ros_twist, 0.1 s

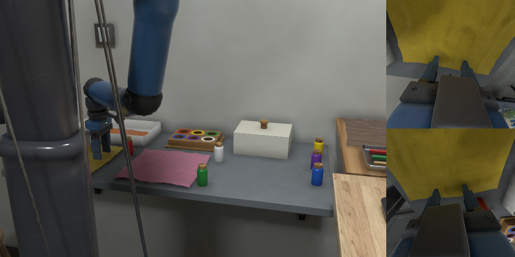R 395 69 832, 0 0 -100, 99 -17 0, 56. L 429 261 833, 0 1 -100, -98 18 0, 56. Base. Camera -855 -387 1360, 94 11 -33, 11 -99 -1

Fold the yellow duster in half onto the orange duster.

right_twist: {linear: {x: -0.005, y: 0.003, z: -0.032}, angular: {x: 0.00, y: 0.00, z: 0.00}}
right_gripper: {position: 0.056}
left_twist: {linear: {x: -0.004, y: 0.001, z: -0.033}, angular: {x: 0.00, y: 0.00, z: 0.00}}
left_gripper: {position: 0.056}
cmd_vel: {linear: {x: 0.000, y: 0.000}, angular: {z: 0.00}}
